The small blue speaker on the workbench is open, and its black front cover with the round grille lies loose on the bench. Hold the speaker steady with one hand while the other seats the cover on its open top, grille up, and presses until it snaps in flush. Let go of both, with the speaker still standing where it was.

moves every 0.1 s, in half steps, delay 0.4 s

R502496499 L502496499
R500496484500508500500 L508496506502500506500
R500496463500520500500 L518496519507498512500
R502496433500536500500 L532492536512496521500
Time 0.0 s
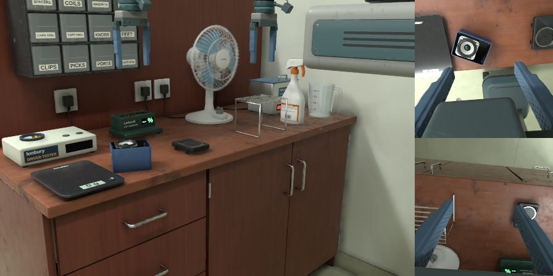C515 R544526577501600500426500432080e559463557 L447526542500600500574500568080e464463523

R504496411500550500500 L545488551516496528500
R505496397501560502500 L556480560521498532500
R509496396501562502500 L563474562525498533500
R513496398498562501500 L567466561530500532500
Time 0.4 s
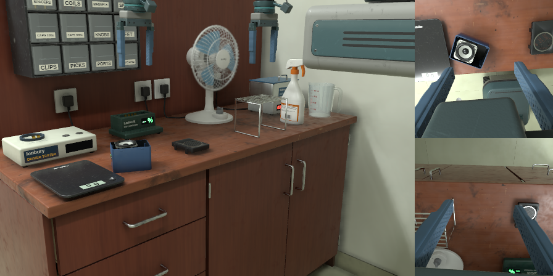C515 R544526572501600500420501440080e559463554 L449526545494600503573502568080e468463524

R517496399498562501500 L573460562533502530500
R522498401498562501500 L580454561536504527500
R526498403498562501500 L587446560537506526500
R524498417498554501500 L582448548534508521500
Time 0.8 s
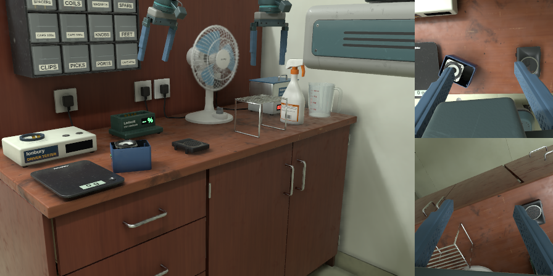C515 R545526551500600501402501478080e562463535 L461522558471594519570508571080e489463525

R521498438498542501500 L565456534527508514500
R513498463497526500500 L539472519518506509500
R504498483 L516486507
R500498497500502500500
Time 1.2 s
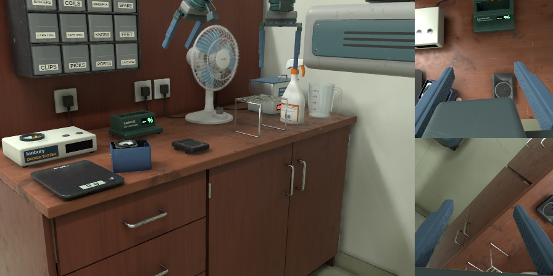C515 R549525531500600501403500523080e568463516 L478512571455579542572504570080e514463523

L502498499502500499500
hold
hold
hold
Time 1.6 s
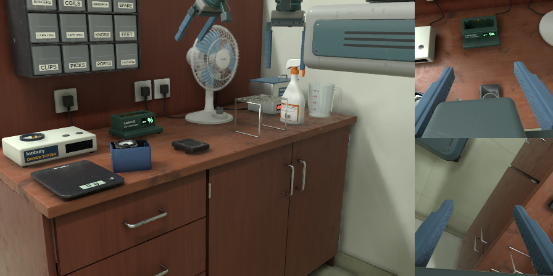C515 R551525524500600500407500538080e571463509 L485508575453572551574500568080e524463520

R502498496
L502496496
hold
hold
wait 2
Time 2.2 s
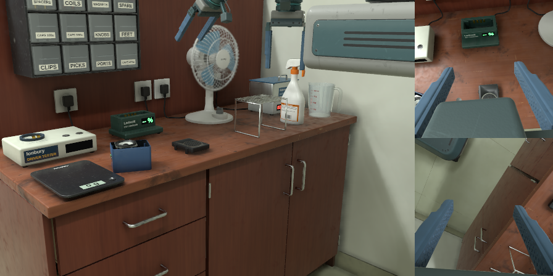C515 R551525524500600500407500538080e572463509 L485508575453572551574500568080e524463519

R503502497 L502502499
R503510497e500512500 L502510499e500512500
R502518499e500522500 L500518497e500522500
R500526497e498528501 L500526497e502528499
R500534497e498536501 L502534499e500536500
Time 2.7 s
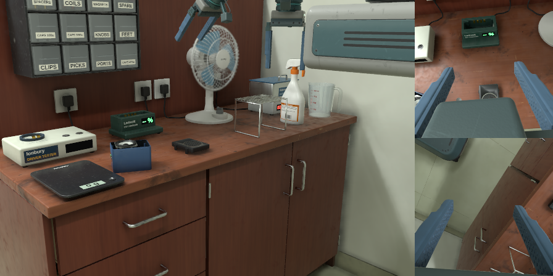C515 R551525524500600500407500538080e572463509 L485508575453572551574500568080e524463519

R502542499e500542500 L502542499e501542502
R502550499e498546501 L503548497e500546503
R502556499e500546500 L502554496e497546505
R500558497e500546500 L500554497e497546505
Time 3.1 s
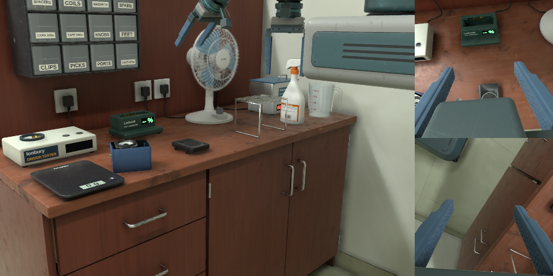C515 R551530524500600500407500538080e572467509 L485513575453572551574500568080e524467519

R502558499e500546500 L502552499e497546505
R502556499e500546500 L502550499e500546503
R502554499e500546500 L502548499e501546502
R500558497e500546500 L500550497e498546501
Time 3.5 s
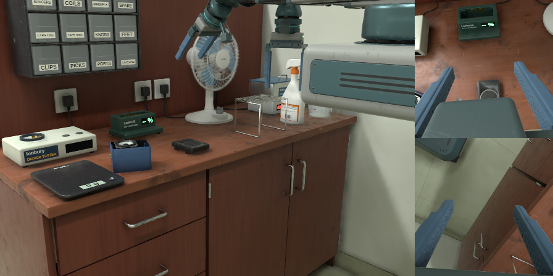C515 R551540524500600500407500538080e572476509 L485523574454573551574500568080e524476519

R500556497e500546500 L500550497e498546501
R502556499e500546500 L502550499e500546503
R502558499e500546500 L502550499e501546502
R502558499e500546500 L502550499e501546502
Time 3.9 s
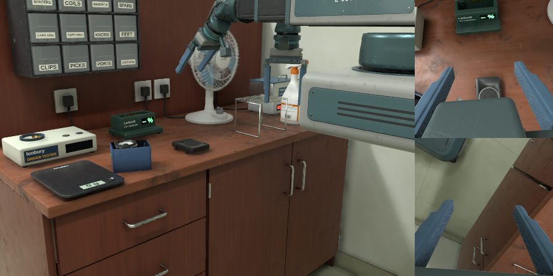C515 R551550524500600500407500538080e572486509 L485533575454573550574500568080e524486520

R500558497e500546500 L500550497e500546500
R502558499e500546500 L500550497e500546500
R502558499e500546500 L502550499e501546502
R502558499e500546500 L502550499e501546502
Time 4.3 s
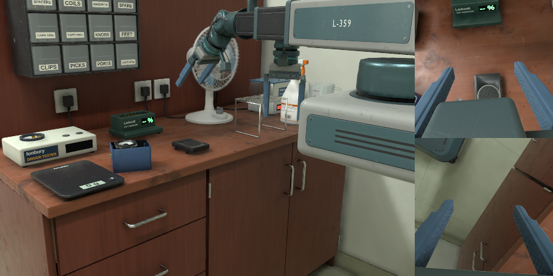C515 R551560524500600500407500538080e572496509 L485544575454573550574500568080e523496520

R500558497e500546500 L502550499e501546502
R500556497e500546500 L502548499e500546500
R502556499e500546500 L502546499e502546499
R502556499e500546500 L502548499e500546500
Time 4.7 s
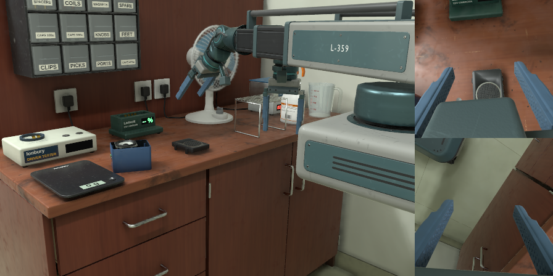C515 R551570524500600500407500538080e572506509 L485554575454573550574500568080e523506520

R502556499e500546500 L500550497e498546501
R502556499e500546500 L500550497e498546501
R502556499e500546500 L502550499e501546502
R502556499e500546500 L502548499e501546502
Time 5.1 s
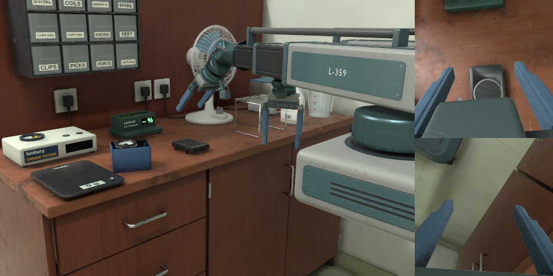C515 R551580524500600500407500538080e572516509 L485563575454573551574500568080e524516520

R502556499e500546500 L502548499e501546502
R500554497e500546500 L500546497e500546500
R500550497e498546501 L502544499e502546499
R502542499e498544501 L502536499e505544496
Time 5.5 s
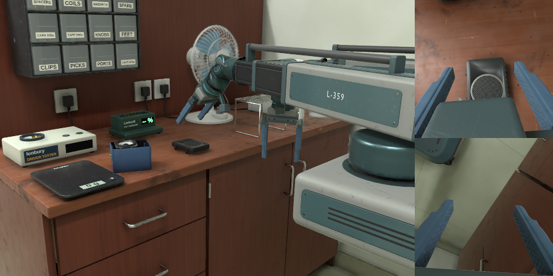C515 R552590524500600500407500538080e572526509 L485573575454573550574500568080e523526520

R500532500e498534501 L502526499e503534497
R500518500e498520501 L500516497e502520499
R502506499e500508500 L502506499e500508500
hold
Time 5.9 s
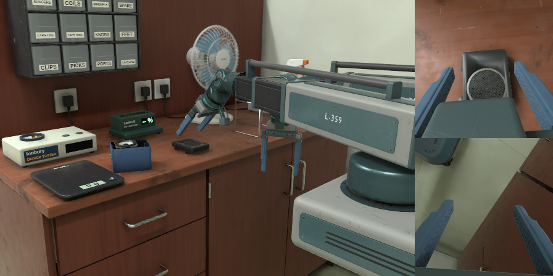C515 R551600524500600500407500538080e572536509 L485583575454572551574500568080e524536519

hold
hold
hold
hold
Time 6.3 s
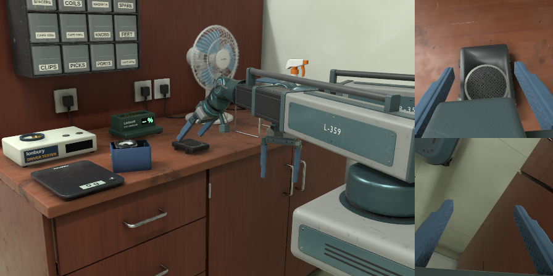C515 R552604524500600500407500538080e572541509 L485587575453572551574500568080e524541519

hold
R500502497 L503502500
R500514497e498516501 L503512500e501516502
R500526500e498528501 L502524499e501528502
R500528500e498530501 L500526497e500530500
R502516499e500520500 L499516498e500520500
hold
L502496499
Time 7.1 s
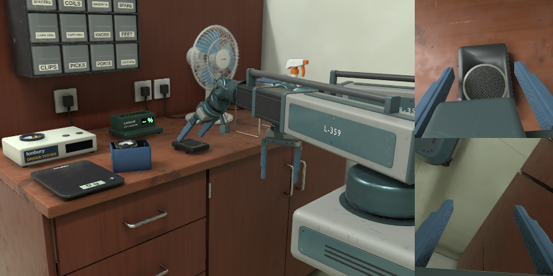C515 R551605524500600500407500538080e572542509 L486588575453572551574500568080e524542519

hold
hold
L502498499500500500486
hold
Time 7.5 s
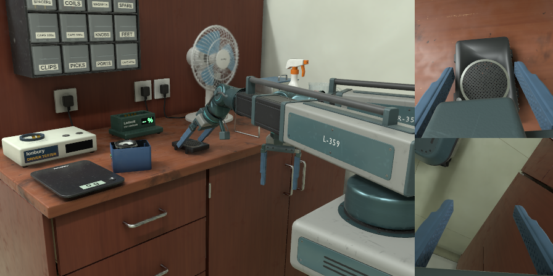C515 R552609524500600500407500538080e572547509 L485592575453572551574500568080e524547519

hold
hold
hold
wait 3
L502496499
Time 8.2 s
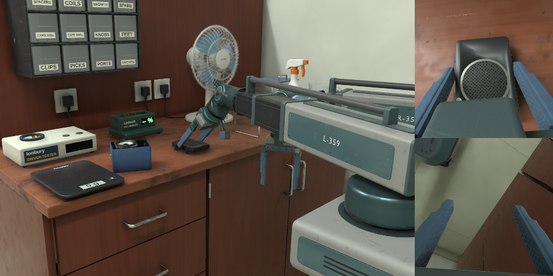C515 R552609524500600500407500538080e572547509 L485592575453572551574500568077e524547519

R502488499e498492501 L502488499e500492500
R502476499e498478501 L502474499e500478500
R500460497e498464501 L500458497e500464500
R499448498e498456501 L500448497e502456499
R500438500e498454501 L502438499e505454496
R502440499e500454500 L502440499e505454496
R502440499e500454500 L502442499e503454497
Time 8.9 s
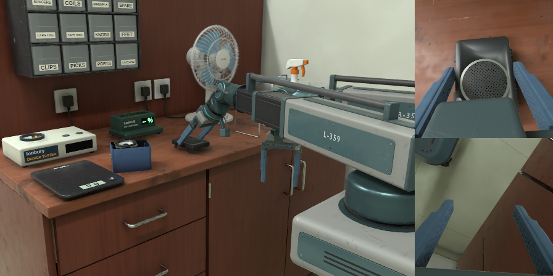C515 R552606524500600500407500538080e572545509 L486589575453572551574500568077e524545519

R502438499e500454500 L499442498e502454499
R502438499e500454500 L499444498e502454499
R502438499e500454500 L500444497e500454500
R500438497e500454500 L502444499e502454499
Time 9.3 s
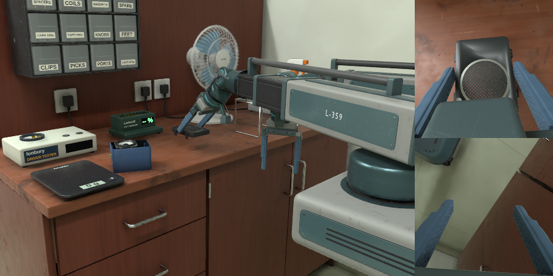C515 R551596524500600500407500538080e572535509 L486578575452571552574500568077e525535519

R500440497e500454500 L502446499e501454502
R502442499e500454500 L502448499e501454502
R502448499e498454501 L502454499e498454504
R502462499e498464501 L502466499e497464505
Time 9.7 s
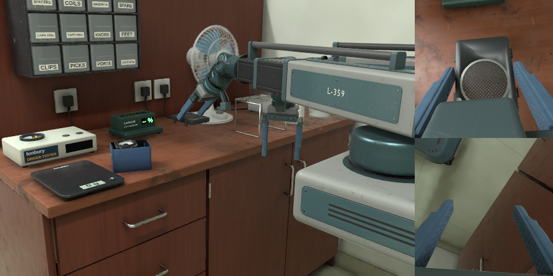C515 R551586524500600500407500538080e572525509 L485568575452570552574500568077e525525519

R502480499e498482501 L502482499e498482501
hold
hold
hold
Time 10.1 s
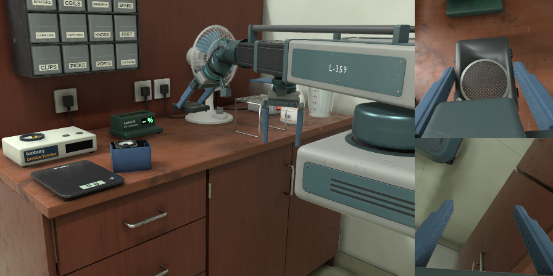C515 R552576524500600500407500538080e572515509 L485559575453572552574500568077e524515519

hold
L489494491501510502500
R496498498 L477494482501522502500
R474498503500506503500 L464494470501536502500
R449498511498514507500 L456492463503546500500
R419496518498524510500 L451490463504550502500
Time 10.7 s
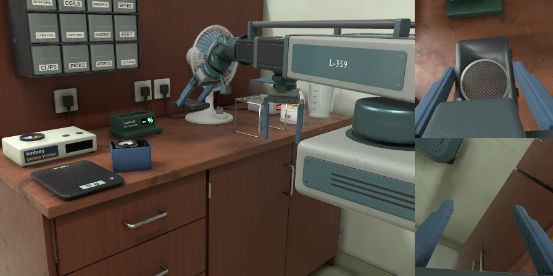C515 R552575524500600500407500538080e572513509 L485558575453572551574500568077e524513519

R396496522495530512500 L451490463504552502500
R383496522493534514500 L451490463504552502500
R381494524493534514500 L451490463504552502500
R380492519492534515500 L451490463504552502500
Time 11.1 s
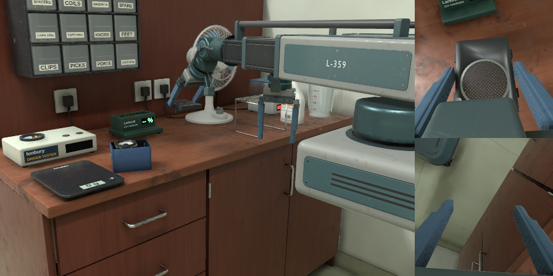C515 R546575525498600499409498542080e568513511 L479557570466571562587500549077e512513509

R381492516492534515500 L451490463506554500500
R384490514490534513500 L451490460506554500500
R382490512489534515500 L450490459504554499500
R381488511487532513500 L448490460504554499500
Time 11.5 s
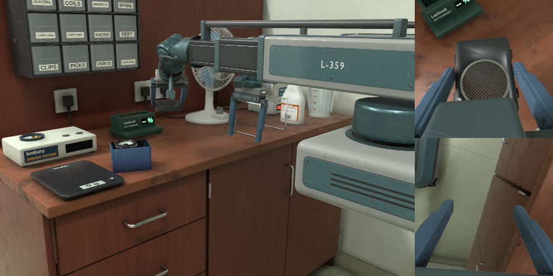C515 R523575530489599497422493562080e551513518 L468556562490569572599500513077e490513498

R381488511487532513500 L447490461504556499500
R381486508485534513500 L447490458504556499500
R386486504483532511500 L446488457503558497500
R406486503486526509500 L444488455503560497500
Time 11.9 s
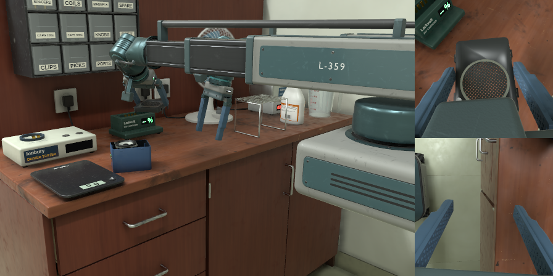C515 R497574534478597494441491580080e533513524 L457554554519566572597500475077e464513492

R433490501491520508500 L443488457502560496500
R466492500 L454488463502552496500
L466490471502538499500
R502494499498500501500 L484492484500520500500
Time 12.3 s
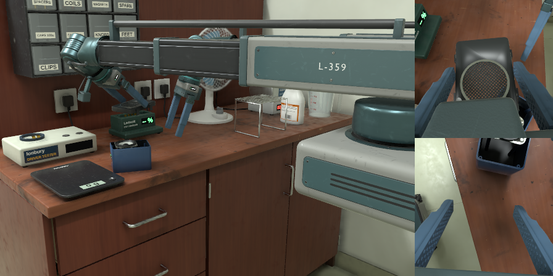C515 R472572536468594490462497593080e514513529 L445553545547564561579500438077e436513493

hold
hold
L503496500500500500500
hold
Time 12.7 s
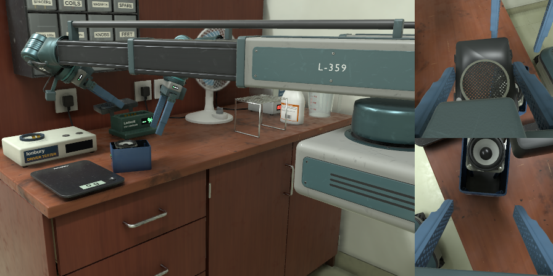C515 R462571536464593489471500596080e507513530 L434552538568561540551500414077e414513499

hold
R503496500
R504496502
hold
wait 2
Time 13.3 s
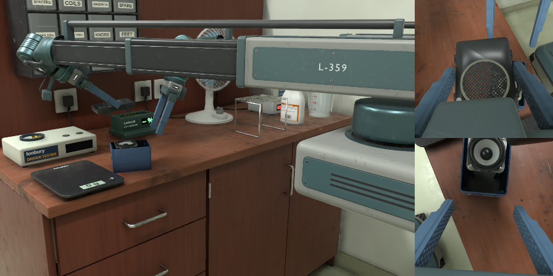C515 R463571536464593489471500596080e507513531 L433552537569561538548500412077e412513500

R502498499 L503498500
R502508499e499514498 L503508500e500514503
R502526499e499530498 L503526500e498530501
R503542500e497542500 L502542499e500542503
R503552500e493546498 L502552499e503546503
R502556499e490546498 L503554500e504546505
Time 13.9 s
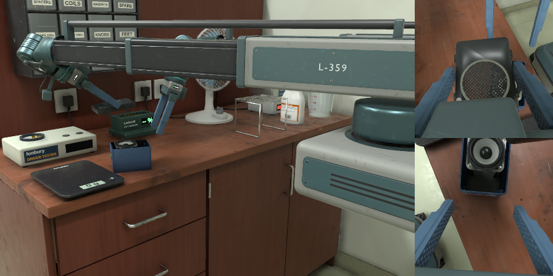C515 R463571536464593489471500596080e507513531 L434552537569561538548500413077e412513500

R502552499e493546498 L503550500e503546503
R503548500e500546500 L503544500e498546501
R503536500e507542502 L502532499e494542500
hold
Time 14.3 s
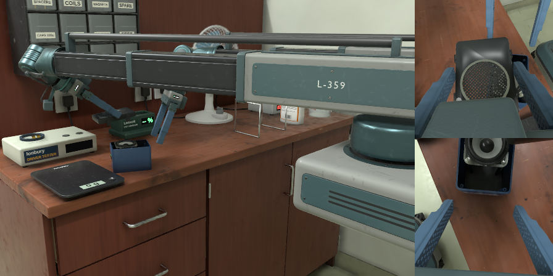C515 R463579536465593489471500596080e507521531 L433560537569562538548500413077e412521500

hold
hold
hold
hold
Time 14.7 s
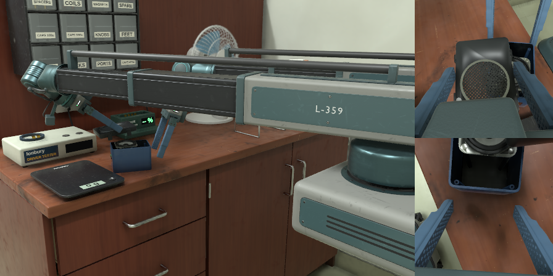C515 R463589536465593489471500596080e507530531 L434570537569562538548500413077e412530500

R496496495
R489496493
R485496492
R484496493
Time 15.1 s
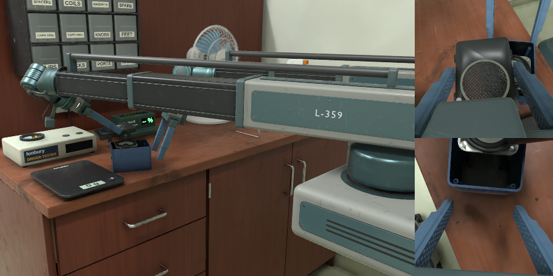C515 R463589536464593489471500596080e507531531 L434570537569561538548500413077e412531500

R482496494
R482496494
hold
R499496498
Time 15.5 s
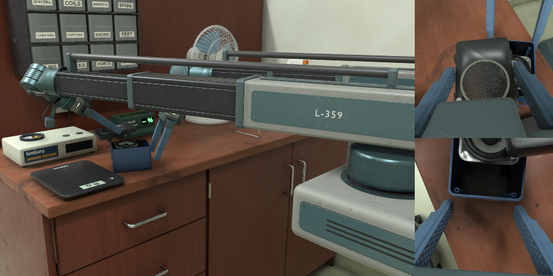C515 R460590535464593489471500596080e505531530 L434570537569561538548500413077e412531500

R502496499501500502492
hold
R503496500500500500500
R503496500
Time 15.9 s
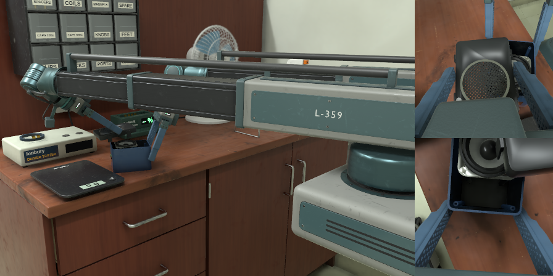C515 R457590534464593489471500596080e502531529 L434570537569561538548500413077e412531500

hold
R503496500500500500491
hold
hold
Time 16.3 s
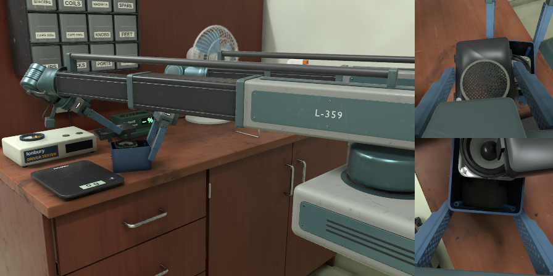C515 R457589534464593489471500596078e502531529 L434570537569561538548500413077e412531500

R500496503500494500500 L508498491
R500496506500484500500 L513498478498498501500
R498496510500474500500 L519498463500494503500
R496496514500470500500 L522500458500492503500
R495496512500472500500 L520502462498494504500
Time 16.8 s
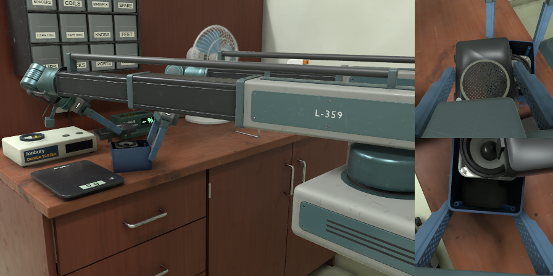C515 R457589534464593489471500596078e502531529 L434570537569561538548500413077e412531500

R495496509500478500500 L515506472497496505500
R497496505500488500500 L510504484
R500496503 L505498493498500501500
hold
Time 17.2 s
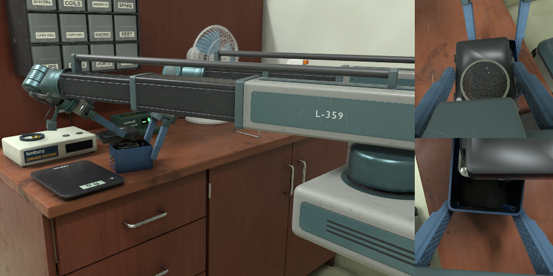C515 R456589536467593483454500589078e500531534 L437571529566563541552500415077e417531492

L501496502
hold
hold
hold
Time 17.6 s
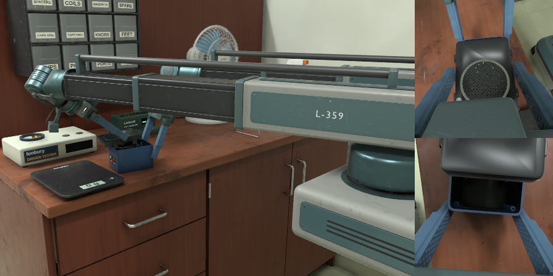C515 R456589537468593480447500585078e498531537 L439572527565564541553500415077e420531489

L503496503
hold
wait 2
L508496504
L516496507
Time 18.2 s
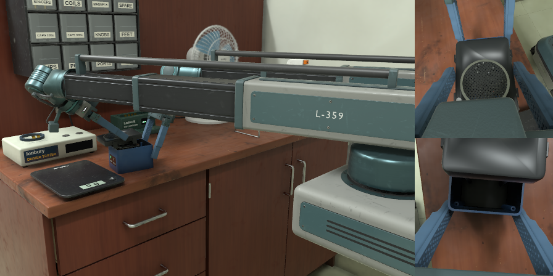C515 R456589537468593480447500585078e498531537 L439572527565564541553500415077e420531489

L525496511
L529496512
L526496512
L521496509
L512496505
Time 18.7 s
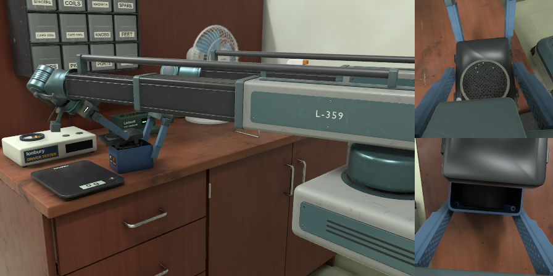C515 R456589537468593480447500585078e498531537 L440572528565564541553500415077e421531490

hold
hold
hold
L502498499
